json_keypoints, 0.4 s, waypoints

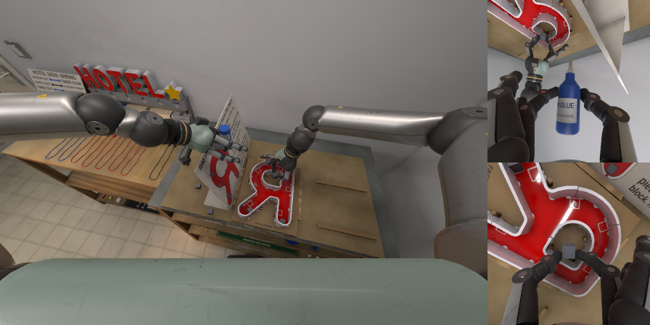R 504 -144 101, -2 21 -98, 91 41 7, 18, tips 0 -19 145, 23 99 132, 0 17 147, -23 96 135. L 496 58 331, 46 -62 -63, 81 59 0, 27, tips 0 24 144, 23 -78 145, 0 -21 146, -23 -78 145. Base. Head 0 55. Camera 128 0 730, 57 0 -82, 0 -100 0
{"right": {"points": [506.0, -169.1, 218.0, 486.2, -151.3, 99.5, 520.8, -135.7, 102.1], "thumb": [0.0, -19.0, 144.8], "index": [23.0, 99.3, 131.9], "middle": [0.0, 16.7, 146.5], "ring": [-23.0, 95.8, 135.0]}, "left": {"points": [440.9, 133.4, 406.7, 515.3, 72.5, 331.1, 477.2, 44.5, 331.0], "thumb": [0.0, 24.2, 144.5], "index": [23.0, -78.0, 144.7], "middle": [0.0, -20.7, 146.4], "ring": [-23.0, -77.6, 144.9]}, "base": [0.0, 0.0, 0.000], "head": [0.001, 0.960]}

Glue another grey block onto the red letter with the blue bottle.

{"right": {"points": [491.9, -88.7, 214.4, 474.9, -68.8, 96.0, 507.4, -56.1, 98.6], "thumb": [0.0, -18.1, 145.0], "index": [23.0, 99.4, 131.8], "middle": [0.0, 15.1, 146.0], "ring": [-23.0, 100.0, 130.6]}, "left": {"points": [440.9, 134.8, 406.1, 509.5, 69.6, 330.5, 483.1, 50.2, 330.5], "thumb": [0.0, 15.9, 142.2], "index": [23.0, -78.2, 144.4], "middle": [0.0, -7.4, 141.9]}}
